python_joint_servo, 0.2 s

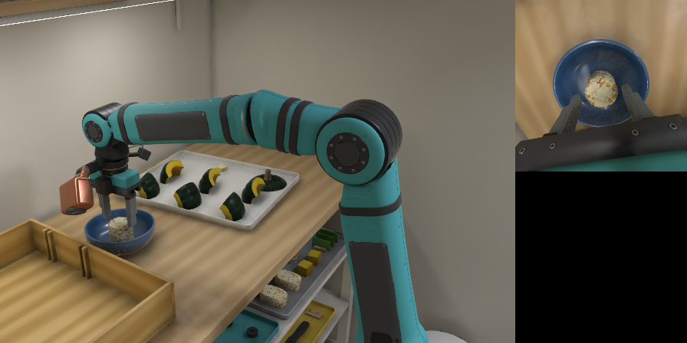R joints -16 8 94 0 78 -89, 709 186 72, 0 0 -100, -97 -26 0, 66. Base. Camera -240 724 668, 63 -66 -42, -72 -69 1
arm.servo_j([-0.281, 0.133, 1.638, -0.004, 1.365, -1.553])
arm.gripper.move(0.066)
base.move(0.000, 0.000, 0.000)

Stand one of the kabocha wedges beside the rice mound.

arm.servo_j([-0.273, 0.147, 1.565, -0.032, 1.441, -1.544])
